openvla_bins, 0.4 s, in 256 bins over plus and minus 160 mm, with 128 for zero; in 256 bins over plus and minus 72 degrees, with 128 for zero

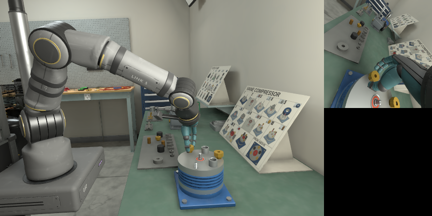R 91 124 619, 5 98 20, 38 -20 90, 36, tips 12 15 104, 20 63 105, 6 64 105. Base. Camera 368, -4 -98 -20

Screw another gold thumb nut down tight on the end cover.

128 128 127 124 45 111 84 129 132 128 128 125 128 129 124 128 128 128 128
